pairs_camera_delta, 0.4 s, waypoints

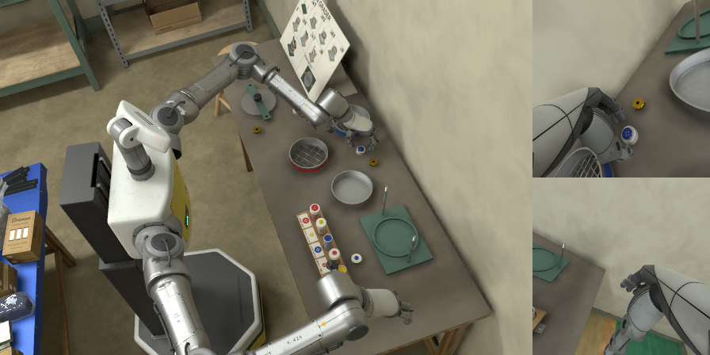R 276 335 1321, 10 57 81, 99 -14 -2, 104, tips 9 -10 133, 25 112 135, 7 113 135, -11 113 131. L 344 -116 1958, 10 57 81, -98 -10 19, 45, tips 14 -20 134, 26 -82 135, 7 -81 135, -11 -43 71. Base. Camera 1597, -10 -57 -81

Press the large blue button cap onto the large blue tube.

R: position x=+0 y=+0 z=+0 | L: position x=+1 y=+12 z=+16 grip=-32 thumb thumb_x=+2 thumb_y=-15 thumb_z=-1 index index_x=+0 index_y=+13 index_z=+0 middle middle_x=+0 middle_y=+13 middle_z=+0 ring ring_x=+0 ring_y=+0 ring_z=+0 | base forward=+0 left=+0 turn_left=+0.0
